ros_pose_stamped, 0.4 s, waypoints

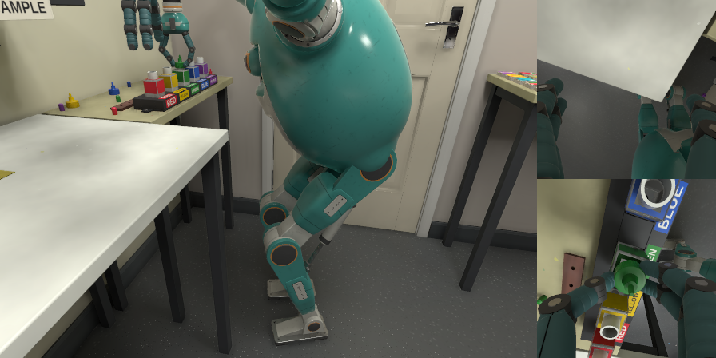R 395 -269 905, 0 -1 -100, -100 -2 0, 23, tips 0 -18 145, 12 22 146, -12 21 146. L 358 240 1015, 0 0 -100, 0 -100 0, 126, tips 0 75 145, 12 -74 147, -12 -74 147. Base. Camera 210 879 1056, -9 -88 -46, -100 10 1
right_pose: {position: {x: 0.3946, y: -0.2687, z: 0.9052}, orientation: {x: 0.713, y: -0.701, z: 0.003, w: 0.004}}
right_gripper: {position: 0.0228}
right_thumb: {thumb_x: 0.0000, thumb_y: -0.0184, thumb_z: 0.1446}
right_index: {index_x: 0.0115, index_y: 0.0215, index_z: 0.1460}
right_middle: {middle_x: -0.0115, middle_y: 0.0214, middle_z: 0.1463}
left_pose: {position: {x: 0.3575, y: 0.2400, z: 1.0154}, orientation: {x: 1.000, y: 0.001, z: 0.000, w: 0.000}}
left_gripper: {position: 0.1261}
left_thumb: {thumb_x: 0.0000, thumb_y: 0.0751, thumb_z: 0.1454}
left_index: {index_x: 0.0115, index_y: -0.0741, index_z: 0.1465}
left_middle: {middle_x: -0.0115, middle_y: -0.0741, middle_z: 0.1465}
base: {forward: 0.0000, left: 0.0000, turn_left: 0.000}

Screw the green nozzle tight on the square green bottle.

right_pose: {position: {x: 0.3948, y: -0.2684, z: 0.9059}, orientation: {x: 0.637, y: -0.771, z: 0.002, w: 0.005}}
right_gripper: {position: 0.0081}
right_thumb: {thumb_x: 0.0000, thumb_y: 0.0131, thumb_z: 0.1260}
right_index: {index_x: 0.0115, index_y: -0.0037, index_z: 0.1354}
right_middle: {middle_x: -0.0115, middle_y: -0.0051, middle_z: 0.1349}
left_pose: {position: {x: 0.3582, y: 0.2400, z: 1.0154}, orientation: {x: 1.000, y: 0.001, z: 0.000, w: 0.000}}
base: {forward: 0.0000, left: -0.0001, turn_left: 0.000}
